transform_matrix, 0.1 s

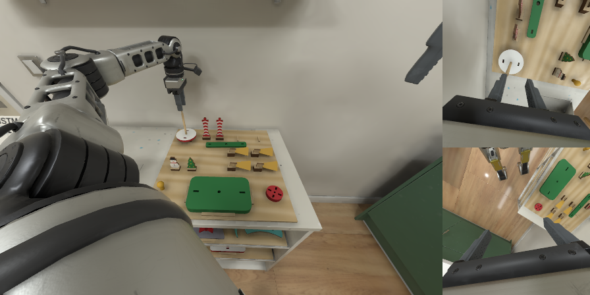R 341 -21 462, 0 0 -100, 0 100 0, 110. L 387 607 211, 2 2 -100, -73 -68 -3, 40. Base. Head 46 42. Camera 98 60 499, 52 54 -67, 72 -69 0
right matrix: -1.000 0.000 0.001 0.341 0.000 1.000 0.001 -0.021 -0.001 0.001 -1.000 0.462; gripper: 0.110
left matrix: 0.679 -0.734 0.020 0.387 -0.734 -0.679 0.025 0.607 -0.005 -0.031 -0.999 0.211; gripper: 0.040
base: 0.000 0.000 0.000
head: 0.804 0.732

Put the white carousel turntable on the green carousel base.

right matrix: -1.000 0.000 0.000 0.341 0.000 1.000 0.001 -0.021 0.000 0.001 -1.000 0.462
left matrix: 0.698 -0.716 0.001 0.395 -0.716 -0.698 0.006 0.631 -0.004 -0.005 -1.000 0.207
head: 0.803 0.731
